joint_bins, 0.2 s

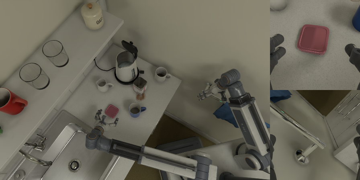R joints -14 114 6 0 -114 -76, 429 -73 1082, 0 0 -100, 0 100 0, 126, tips 0 -75 146, 12 74 147, -12 74 147. L joints 62 90 133 48 -92 -10, 466 568 992, 64 -37 -67, -58 -81 -11, 99, tips 0 59 146, 12 -58 147, -12 -58 147. Torso joints 646. Camera 143 467 2137, 37 -8 -93, -23 -97 0

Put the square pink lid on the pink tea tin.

128 128 128 128 128 128 255 128 128 128 128 128 128 128 128 128 119 127 138 124 128 127 202 128 128 128 128 128 128 128 128 128 128
